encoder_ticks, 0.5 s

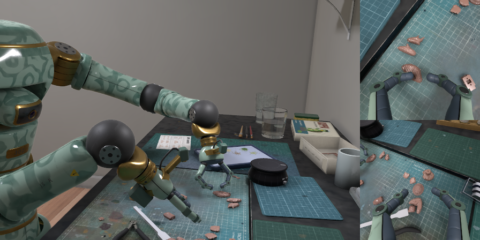R joints 53 19 -27 89 49 -76 76, 553 -62 811, 50 50 -70, 71 -71 0, 33, tips 0 -22 96, 0 22 97. L joints 69 43 -63 87 71 -64 83, 528 140 757, 36 -35 -87, -70 -72 0, 17, tips 0 14 85, 0 -14 85. Torso joints 237. Camera 746 -514 1081, -42 88 -24, 90 43 2
2648,2267,1743,3065,2601,1185,2910,33,0,-22,96,0,22,97,2829,2536,1332,3041,2857,1321,2996,17,0,14,85,0,-14,85,237

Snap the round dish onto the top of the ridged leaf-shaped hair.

2648,2267,1743,3065,2601,1185,2910,33,0,-22,96,0,22,97,2830,2542,1331,3092,2838,1305,3045,18,0,15,85,0,-15,85,237
